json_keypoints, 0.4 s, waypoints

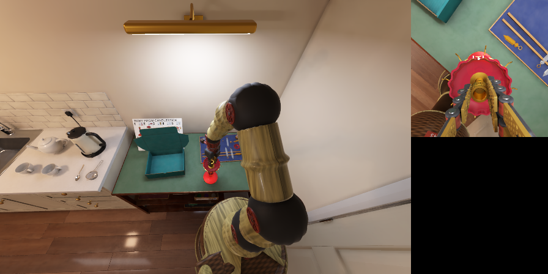R 442 -46 256, 0 0 -100, 44 -90 0, 27. Base. Camera 47 162 1080, 58 -24 -78, -38 -93 0
{"arm": {"points": [442.9, -45.8, 375.8, 432.1, -24.7, 255.9, 452.8, -66.8, 255.8]}, "base": [0.0, 0.0, 0.000]}

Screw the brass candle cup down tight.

{"arm": {"points": [441.9, -45.6, 377.3, 438.3, -36.0, 257.3, 444.4, -55.4, 257.3]}}
